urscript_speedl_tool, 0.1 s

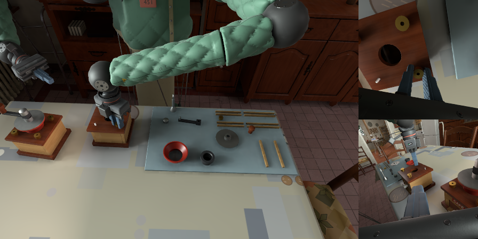R -478 532 654, 84 22 -50, -52 0 -86, 0. L -203 599 503, 0 100 0, 86 0 -51, 19. Base. Camera 716, 2 75 66, 100 -3 0

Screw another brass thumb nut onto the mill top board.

speedl(in_tool([0.000, 0.000, 0.000, 0.00, 0.00, 0.00]), a=5) # right
rq_move(255) # right
speedl(in_tool([0.000, 0.000, 0.000, -0.03, -0.03, 2.07]), a=5) # left
rq_move(222) # left
set_base([0.000, 0.000, 0.00])
